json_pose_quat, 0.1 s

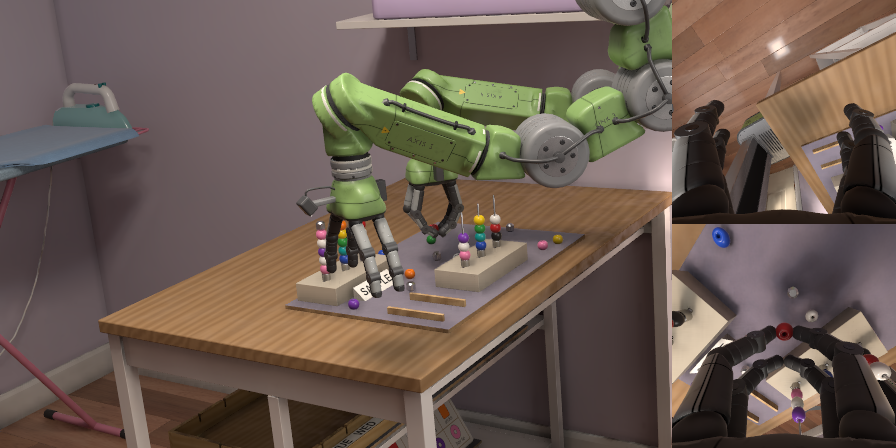R 517 -6 88, 1 0 -100, -71 -70 -1, 15, tips 19 -14 146, 18 17 146, -18 7 144, -18 -9 144. L 409 435 157, 0 -1 -100, 84 -54 0, 126, tips 18 74 147, 18 -74 147, -18 -74 147, -18 74 147. Base. Camera -432 1773 676, 53 -80 -27, -85 -52 -11
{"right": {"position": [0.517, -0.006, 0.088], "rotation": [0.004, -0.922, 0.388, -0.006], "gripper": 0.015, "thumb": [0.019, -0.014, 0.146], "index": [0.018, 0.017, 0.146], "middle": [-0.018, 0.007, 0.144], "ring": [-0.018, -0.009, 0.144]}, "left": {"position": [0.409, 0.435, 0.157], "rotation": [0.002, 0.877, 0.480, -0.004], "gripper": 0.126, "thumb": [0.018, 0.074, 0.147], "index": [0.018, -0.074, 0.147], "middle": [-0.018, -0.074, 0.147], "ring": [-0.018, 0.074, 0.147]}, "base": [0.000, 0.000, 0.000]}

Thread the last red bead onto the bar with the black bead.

{"right": {"position": [0.478, -0.024, 0.126], "rotation": [0.002, -0.952, 0.306, -0.002], "gripper": 0.000, "thumb": [0.019, -0.008, 0.144], "index": [0.018, 0.009, 0.143], "ring": [-0.018, -0.008, 0.144]}, "left": {"position": [0.408, 0.435, 0.157], "rotation": [0.002, 0.878, 0.480, -0.002]}}
